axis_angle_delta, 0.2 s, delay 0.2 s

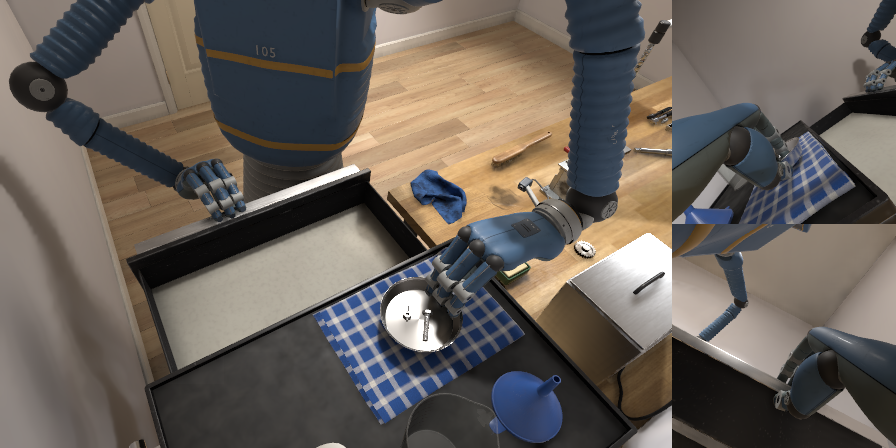R 442 16 102, 60 79 -11, 6 9 99, 15, tips 26 52 198, 37 93 199, 7 94 199, -23 93 193. L 580 521 184, 41 -41 -81, -52 63 -58, 0, tips 28 -63 197, 36 -92 199, 8 -83 198, -21 -88 193. Camera 1052 416 878, -63 -15 -76, -27 96 3

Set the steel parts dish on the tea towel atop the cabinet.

right position: 0.0 0.0 0.0; rotation: -0.63 0.76 0.16 1.3; gripper: 0.0; thumb: 0.1 3.9 -1.5; index: 0.0 -1.4 -0.5; middle: 0.0 -0.6 -0.2; ring: 0.1 -0.5 -0.2
left position: 0.0 0.1 -0.2; rotation: 0.52 -0.39 0.76 0.6; thumb: -0.3 -2.9 -1.2; index: 0.0 2.0 -0.7; middle: 0.0 0.6 -0.4; ring: 0.0 0.5 -0.2
